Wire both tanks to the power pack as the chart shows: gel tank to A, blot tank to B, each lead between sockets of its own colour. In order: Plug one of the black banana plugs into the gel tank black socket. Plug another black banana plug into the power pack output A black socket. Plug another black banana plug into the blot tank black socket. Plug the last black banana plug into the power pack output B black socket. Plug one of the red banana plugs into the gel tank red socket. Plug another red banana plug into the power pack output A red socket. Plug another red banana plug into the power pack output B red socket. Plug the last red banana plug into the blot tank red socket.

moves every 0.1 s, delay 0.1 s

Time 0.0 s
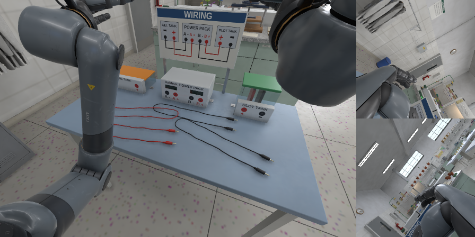C543 R533502340445487582583487554096t517487622i529606624m506607625r482607621e617517253 L460512369559488580579489440096t517513622i529394624m506393625r482393621e440603300 E511543

hold
R500497500 L500497500
R500490500e500491500 L500490500e500490501
R500482500e500482500 L500482500e500482500
R500476499e500478500 L500476499e500477501
R500475499e500478500 L500475499e501476503
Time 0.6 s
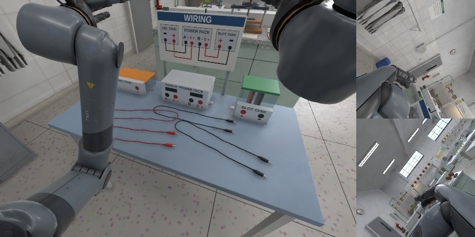C543 R533501340445487582583487554096t517487622i529606624m506607625r482607621e617518252 L460511369559488580579489440096t517513622i529394624m506393625r482393621e440604301 E511543

R500477500e500479500 L500477500e501478501
R500482500e500479500 L500483500e499482497
R500490500e500484500 L500490500e498489495
hold
hold
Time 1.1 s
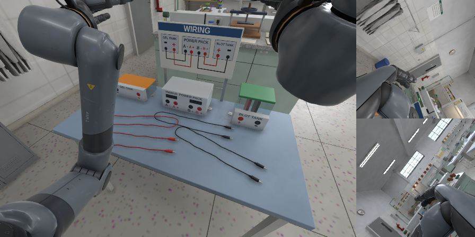C543 R532502340445487582583487554096t517487622i529606624m506607625r482607621e617517253 L460512369559488580579489440096t517513622i529394624m506393625r482393621e440603300 E511543

hold
hold
hold
B503500498
B513500494
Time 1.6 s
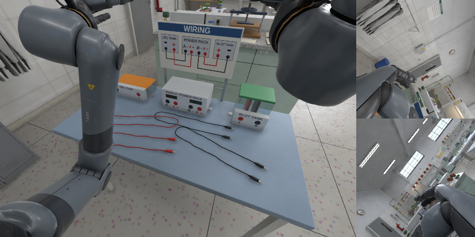C543 R533502340445487582583487554096t517487622i529606624m506607625r482607621e617517252 L460512369559488580579489440096t517513622i529394624m506393625r482393621e440603300 E511543

B526500487
B539499480
R503503507 B550499474
L503502505 B557498471
B561498470
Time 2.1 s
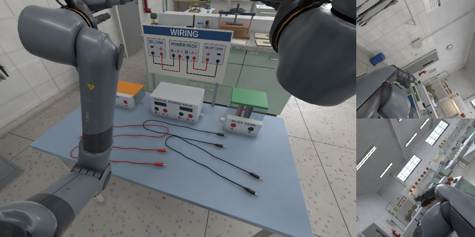C543 R533502340445487582583487554096t517487622i529606624m506607625r482607621e616517250 L460512369559488580579489440096t517513622i529394623m506393625r482393621e439603297 E511543

B561498470
B558498473
B551499475
B541499480
B530499486
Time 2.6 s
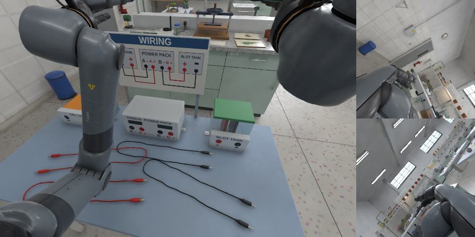C543 R533502340445487582583487554096t517487622i529606623m506607625r482607621e616516250 L461512369559488580579489440096t517513622i529394623m506393625r482393621e439603297 E511543

L498497494 B517500492
R498498495
hold
hold
hold
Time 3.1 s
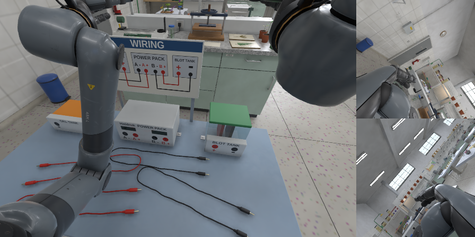C543 R532502340445487582583487554096t517487622i529606623m506607625r482607621e617517253 L460512369559488580579489440096t517513622i529394623m506393625r482393621e440603301 E511543

hold
hold
B498500491
B494500476
R501499498 L501499498 B490500458
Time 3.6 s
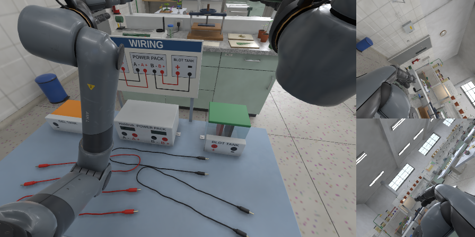C543 R532502340445487582583487554096t517487622i529606623m506607625r482607621e617516253 L460512369559488580579489440096t517513622i529394623m506393625r482393621e440603300 E511543

R503499497 B486501444
L504498498 B484501434
R502499498 B483501430
B483501432
B484501438
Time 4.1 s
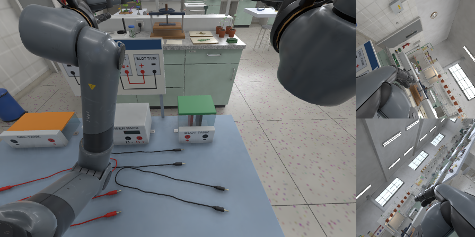C543 R533502340445487582583487554096t517487622i529606623m506607625r482607621e616517256 L461512369559488580579489440096t517513622i529394623m506393625r482393621e438603300 E511543

B487501448
B491501462
R499501501 B495500479
R498501502 L497502502
R496500502
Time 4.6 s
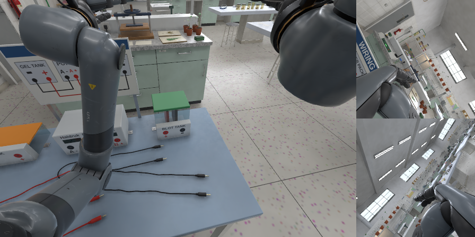C543 R533502340445487582583487554096t517487622i529606623m506607625r482607621e616517253 L461511369559488580580489440096t517513622i529394623m506393625r482393621e440603301 E511543

R497500502
hold
hold
L501499499
hold
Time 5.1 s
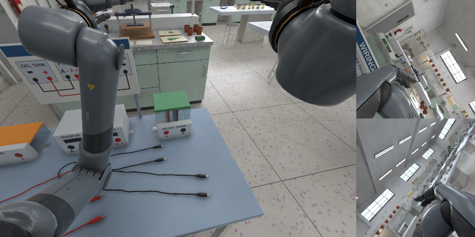C543 R532502340445487582583487554096t517487622i529606623m506607625r482607621e616517253 L460512369559488580579489440096t517513622i529394623m506393625r482393621e440603300 E511543

hold
hold
hold
E507501
E529505
E562510
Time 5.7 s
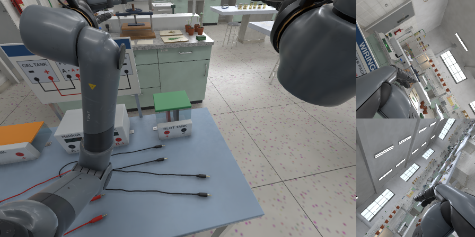C543 R534502340446487583584487552096t517487622i529606623m506607625r482607621e617517251 L463512370560488579579489439096t517513622i529394623m506393625r482393621e441603301 E512543

E594514
E612517
E612517
E592514
E558509
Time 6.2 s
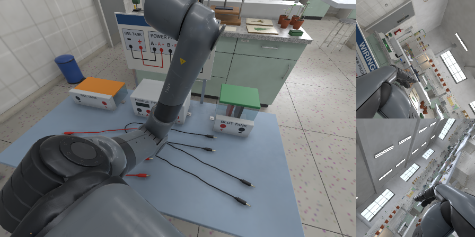C547 R584500311493487599599487505096t517487622i529606623m506607625r482607621e613515193 L536510372591488540539489409096t517513622i529394623m506393625r482393621e484601322 E540547

hold
hold
hold
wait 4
Lm500507500r500502500
Lm500533495r502520501
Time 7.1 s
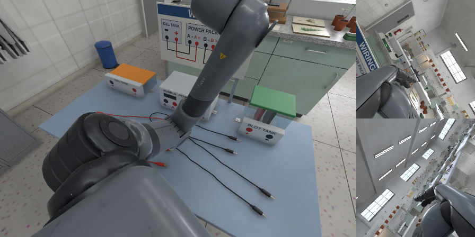C549 R595500298508487599599487491096t517487622i529606623m506607625r482607621e606514177 L556510366596488527525489404096t517513622i529394623m506393625r482393621e497601324 E549549

Lm500556474r504551488
Li500501500m500552458r505563459
Lm500530460r503545449
Lm500510477
Lm500503492
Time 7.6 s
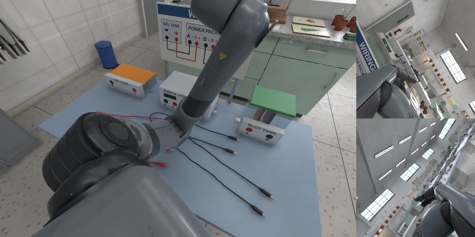C549 R595500298508487599599487491096t517487622i529606623m506607625r482607621e606514177 L556510366596488527525489404072t517513622i529395624m506454587r487458586e497601324 E549549

Lm500501494r500501494
L501501499500500501500t500497501i499508502r500499496
L506505496498502505500t500492502i499513502
L512509493497504510500t500489502i499516499r500499498
L516513490496506514500t500490501i499511496
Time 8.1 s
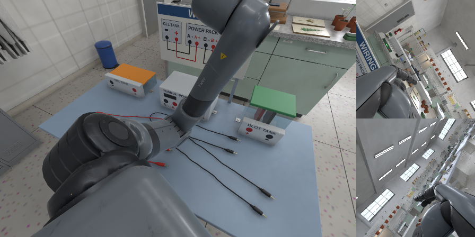C549 R595500298508487599599487491096t517487622i529606623m506607625r482607621e607514177 L557511365596491526525489404065t517510623i528402625m506456575r487460567e498600324 E549549

L518517487496507516500t500490498i499510490
L518519485496507517500t500490493i499511485
L517520485497507517500t500489488i499511488
L516521484498508517500t500488485i499510493
L515524483498508517500t500489490i499510499e502495503
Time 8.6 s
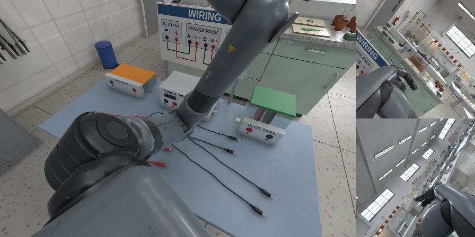C549 R595500298508487599599487491096t517487622i529606623m506607625r482607621e606514177 L567521358597521514516488402036t517492618i527423610m506456575r487460567e501596327 E549549

L514526482498508517500t500489495i499505500e501497502
L512528480499508517500t500490498i499505500e501500500
L511531478499509516500t500496499e500503498
L509533476500509516500e498505497
L507536475501510516500t500499500e496508495
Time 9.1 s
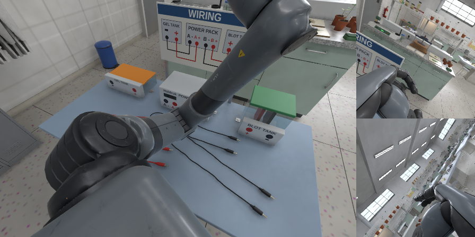C549 R595500298508487599599487491096t517487622i529606623m506607625r482607621e606514177 L574537347587550498505489401016t517477608i526433609m506456575r487460567e502595327 E549549

L506538474501510515500t500498500e493510494
L504540472501510514500t500499500e489511495
L502541471502510514500t500499499i500503499m500500499r500500499e484510499
L499542471502509513500t500498500i500499500m500499500r500501500e482511499
L497543471502509511500i500499500m500500501r500500501e481514495
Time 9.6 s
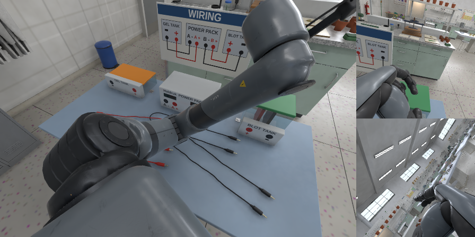C549 R595500298508487599599487491096t517487622i529606623m506607625r482607621e606514177 L576559331568572486489491401014t517476607i526434609m506456575r487460566e496601325 E549549

L496542471502509510500m500500501r500500501e480515493
L495542471502509509500
L493542471502509508500
L491542471502509507500
L490542471502508507500
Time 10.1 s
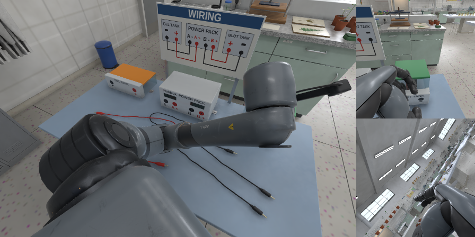C549 R595500298508487599599487491096t517487622i529606623m506607625r482607621e606514177 L573583315551584480475492404012t517473608i526433609m506456575r487460567e485609321 E549549

L490542471502508506500e473509494
L489542472502507505500e471506496
L487542472501507505500
L487542471501507504500
L486542471501507503500
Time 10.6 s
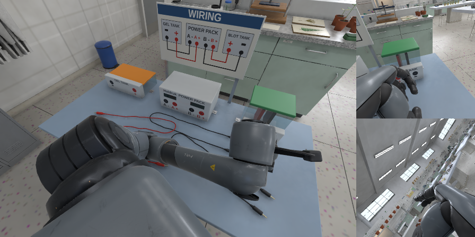C549 R595500298508487599599487491096t517487622i529606623m506607625r482607621e606514177 L566606299539589477462492408012t517473608i526433609m506456575r487460567e470613317 E549549

L485541472501507503500
L486540473501507503500e476500496
L488533478501506503500e482499498
L491525484500504502500e487499497
L495514491
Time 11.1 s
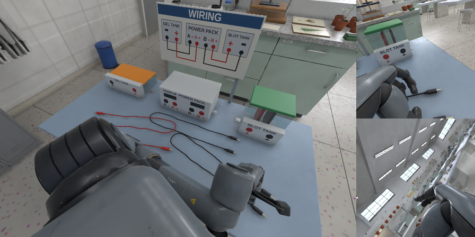C549 R595500298508487599599487491096t517487622i529606623m506607625r482607621e607514177 L559628284531592475452493413012t517473608i526433609m506456575r487460567e457614314 E549549

hold
hold
hold
L500500500
L501501499
L506508493500501500500
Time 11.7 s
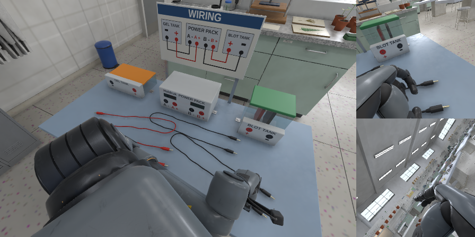C549 R595500298508487599599487491096t517487622i529606623m506607625r482607621e606514177 L558631282530592474450492414012t517473608i526433609m506456575r487460567e455614313 E549549

L511515488500502500500
L513517487500502500500
L511514489
L506508494500501500500
hold
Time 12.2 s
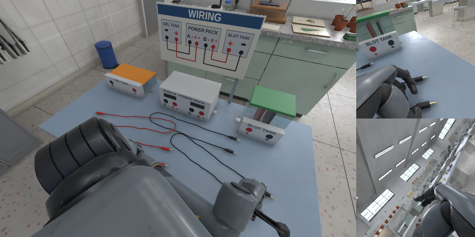C549 R595500298508487599599487491096t517487622i529606623m506607625r482607621e606514177 L562638277529592474448492415012t517473608i526433609m506456575r487460567e459617310 E549549

hold
hold
L500500500
L500502499
L500505499
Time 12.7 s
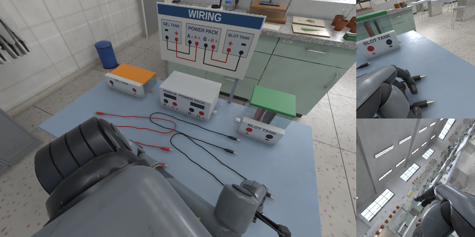C549 R595500298508487599599487491096t517487622i529606623m506607625r482607621e606514177 L563639276529592473448492415012t517473608i526433609m506456575r487460567e459617310 E549549

L501506499500499499500
L501506500
L500505500500500500500
L499505500e500498503
L500506500
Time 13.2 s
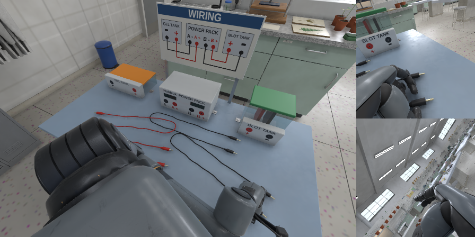C549 R595500298508487599599487491096t517487622i529606623m506607625r482607621e606514177 L563642276529592474448492415012t517473608i526433609m506456575r487460567e459617309 E549549

L500506500
L500506500
L500505500
L500500500
Lt500501501
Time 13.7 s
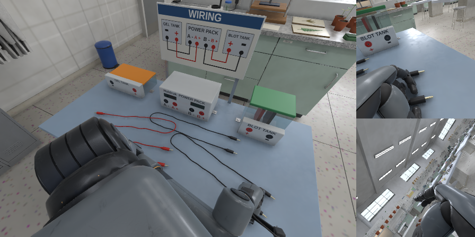C549 R595500298508487599599487491096t517487622i529606623m506607625r482607621e607515177 L563644276530592474448492415012t518473607i526433608m506456575r487460567e458617310 E549549

hold
hold
hold
hold
L501500501500501500500t500497500i500503500
L501500502500502500500t500495500i500505500
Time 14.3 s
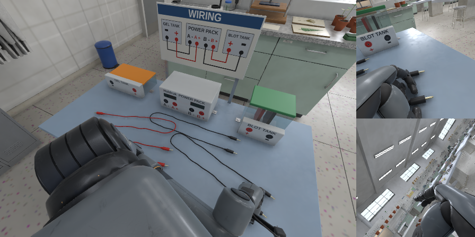C549 R595500298508487599599487491096t517487622i529606623m506607625r482607621e607514177 L563644276529592473448492415013t518474607i526433609m506456575r487460567e458617310 E549549

L501500502
Li500505500
Li500505500
Li499505500
Lt499499500i499505500
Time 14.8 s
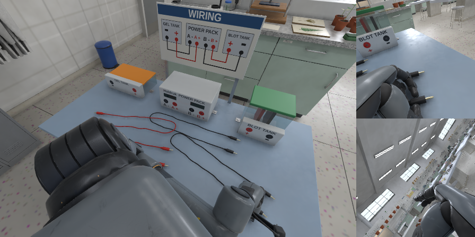C549 R595500298508487599599487491096t517487622i529606623m506607625r482607621e607514177 L564644277529592473447492416004t518469607i525441609m506456575r487460567e458616311 E549549

Lt499497500i499505500
Lt500501500i500501500
Lt501497499i500503498m500500498r500500498
Lt501493497i500506496m500500497r500500497
L499498501t501490496i499508495
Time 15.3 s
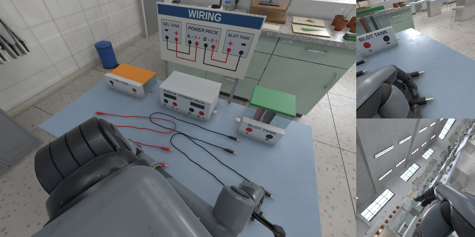C549 R595500298508487599599487491096t517487622i529606623m506607625r482607621e607514177 L564643277529592473447492416002t518469607i525444609m506456574r487460566e458616311 E549549

L497489504501499500500t501491496m500500497r500500497
L494480509501496499500t501492497i499508496m500500497r500500497
L485479522502491498500t502495499i500505498m500500497r500500497
L476484534504486497500t502496499i500504498m500500497r500500497e474491505
L471488540505483496500m500500497r500500497e469488505
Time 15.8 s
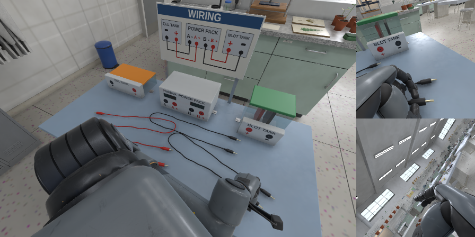C549 R595500298508487599599487491096t517487622i529606623m506607625r482607621e606514177 L559636284533592478455495411000t516467607i525445609m506456570r487460562e455615311 E549549

L471490541505482496500t502494498i500506497m500500497e468487503
L471491541505481497500t502493497m500500497r500499497e470487501
L471491541505481497500t502492497i500507496m500500497e472486500
L472491541506482497500t502491496i499508495e473488496
L472491541506482498500t502490496i499509495m500499498r500499499e474496482
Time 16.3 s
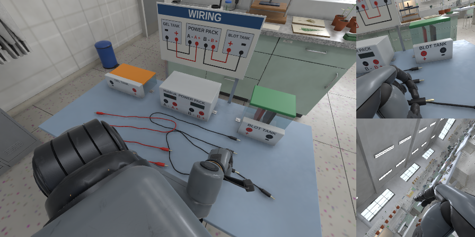C549 R595500298508487599599487491096t517487622i529606623m506607625r482607621e606514177 L543630307543590500487506401000t517467607i525445609m506456565r487459557e438608313 E549549

L471492541506481499500e477501473
L471492541506481499500i499510495r500498499e481500478
L472491541507482499500e485497486
L472491542507482500500e490502482
L470492542506481500500
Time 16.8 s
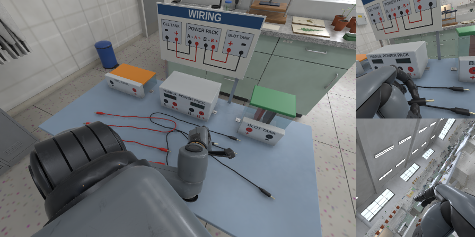C549 R595500298508487599599487491096t517487622i529606623m506607625r482607621e607515177 L528625330541588524520516404000t516467608i525445609m506455564r486457556e426606303 E549549

L469492542506481500500e496505482
L468492541506481501500e499507481
L467493540505481501500e500505488
L466494540504482501500e499501496
L464495540504483501500e499500499
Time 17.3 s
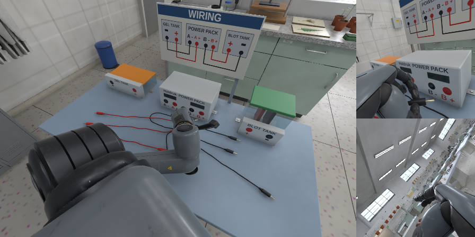C549 R595500298508487599599487491096t517487622i529606623m506607625r482607621e607514177 L510621353529585544551525418000t516467608i525445609m506455564r486457556e423608295 E549549

L463495539503483501500e498499500
L462496537502483501500e499499500
L460496535502484501500e499498499
L458497534501485500500e498499499
L457499533500485499500e497499499
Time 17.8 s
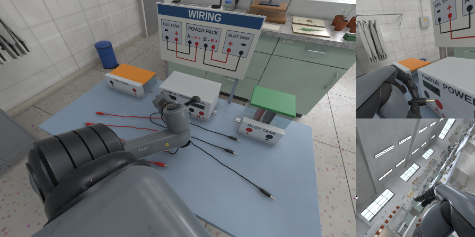C549 R595500298508487599599487491096t517487622i529606623m506607625r482607621e606515177 L488618374513583554573529438000t516467608i525445609m506455564r486457556e422607294 E549549

L456500531500486499500e498498499
L454500529499487499500e497498498
L452501528498488498500t503489495i499510494e496498497
L451502525498489496500e495497495
L450504523498490496500e495497494
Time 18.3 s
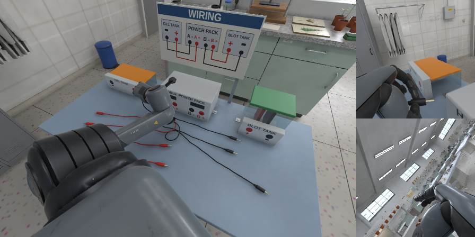C549 R595500298508487599599487491096t517487622i529606623m506607625r482607621e606515177 L463618390503584554586525456000t516467608i525445609m506455564r486457556e420606293 E549549

L449505520498491495500e494497494
L448506518497492494500e494497493
L448506516496493493500e494497493
L447507515496494493500e495496495
L446507514497494493500e495496497
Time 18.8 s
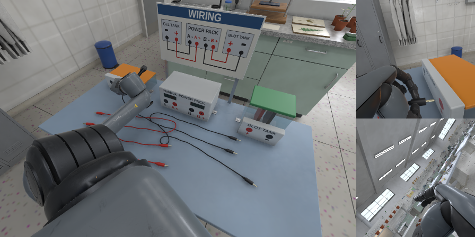C549 R595500298508487599599487491096t517487622i529606623m506607625r482607621e607514177 L435621399505587549594512469000t517467608i525445609m506455564r486457556e417604290 E549549

L447507514497493493500e496496501
L446507515497493492500e496495505
L447507515497494492500e497494508
L449509516497494493500e498493513
L454512516496494494500e500492519
